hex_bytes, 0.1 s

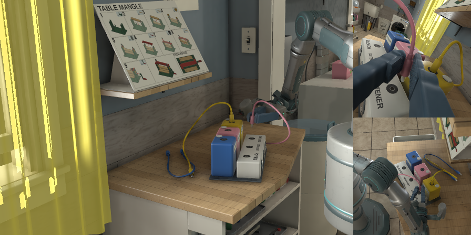R 262 452 1702, -69 3 -72, -72 -12 68, 13. Base. Camera 596, -1 25 97, 100 4 0

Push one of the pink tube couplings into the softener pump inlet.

7947F68247A7815856EDC800800800
